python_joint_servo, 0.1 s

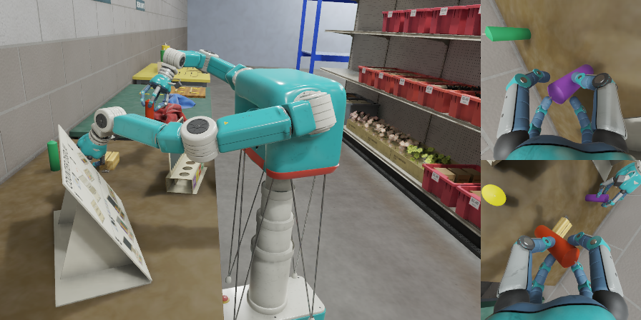R joints 58 92 -39 131 91 -61 70, 434 -279 220, 49 34 -81, 87 -26 42, 29, tips 0 -21 122, 23 0 122, 0 22 123, -20 0 122. L joints 78 11 -52 48 -119 55 -131, 672 -42 92, 47 -43 -77, -88 -15 -45, 47, tips 0 30 123, 31 0 123, 0 -30 123, -30 0 123. Torso joints 386. Base. Camera 553 1113 523, -31 -88 -35, -95 32 5
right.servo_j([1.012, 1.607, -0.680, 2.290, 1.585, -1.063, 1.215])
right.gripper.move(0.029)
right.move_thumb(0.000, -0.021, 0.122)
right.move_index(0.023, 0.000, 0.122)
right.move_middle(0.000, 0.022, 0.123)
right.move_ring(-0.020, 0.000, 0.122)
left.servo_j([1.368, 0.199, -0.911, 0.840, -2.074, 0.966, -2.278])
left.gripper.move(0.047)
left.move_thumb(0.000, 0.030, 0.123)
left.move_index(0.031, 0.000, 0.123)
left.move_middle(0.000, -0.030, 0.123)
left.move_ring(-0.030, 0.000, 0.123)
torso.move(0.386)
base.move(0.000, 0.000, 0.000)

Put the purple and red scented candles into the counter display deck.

right.servo_j([1.012, 1.608, -0.679, 2.290, 1.586, -1.063, 1.215])
right.gripper.move(0.015)
right.move_thumb(0.000, -0.008, 0.116)
right.move_index(0.001, 0.001, 0.113)
right.move_middle(-0.002, -0.001, 0.111)
right.move_ring(0.000, 0.001, 0.111)
left.servo_j([1.354, 0.190, -0.921, 0.827, -2.080, 0.943, -2.282])
left.move_thumb(0.000, 0.030, 0.124)
left.move_middle(0.000, -0.031, 0.123)
left.move_ring(-0.031, 0.000, 0.123)
